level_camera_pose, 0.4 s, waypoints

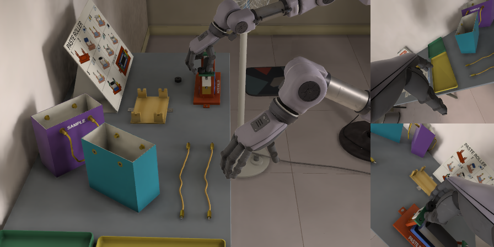R 28 912 1643, 0 100 1, -99 0 -17, 31, tips 15 24 124, 23 70 125, 5 70 125, -11 40 66, -27 38 60. L 122 754 925, 0 100 0, 98 0 19, 96, tips 15 12 123, 26 -105 124, 5 -106 125, -16 -106 122, -40 -102 103. Base. Camera 1041, -2 57 82, 100 3 0
R507728661500600501401500483031t500500500i500500500m500500500r500500500l500500500 L531689481500600500598500519096t500500500i500500500m500500500r500500500l500500500 B500500500

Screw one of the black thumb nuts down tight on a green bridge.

R507728661500600500448500414031t499500500
